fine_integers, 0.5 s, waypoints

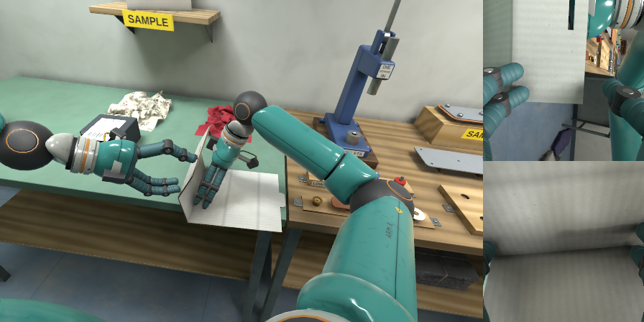R 542 -122 20, 2 38 -92, -99 11 3, 125, tips 0 -71 145, 12 71 147, -12 70 147. L 442 -77 136, 31 -85 -43, -4 -46 88, 68, tips 0 44 146, 12 -43 146, -12 -39 147. Base. Camera 77 -171 458, 79 -5 -61, -1 -100 7
54185,-12200,2002,-18872,21211,4023,12499,0,-7140,14549,1152,7141,14659,-1151,6996,14662,44243,-7658,13643,20279,1514,3479,6818,0,4402,14551,1152,-4311,14649,-1151,-3941,14668,0,0,0

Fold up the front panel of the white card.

54039,-12166,1685,-18539,21447,4140,12203,0,-7108,14563,1152,6650,14757,-1152,6982,14625,45122,-605,12498,20403,1823,3380,7896,0,5105,14551,1151,-5011,14649,-1152,-4900,14713,2,7,0
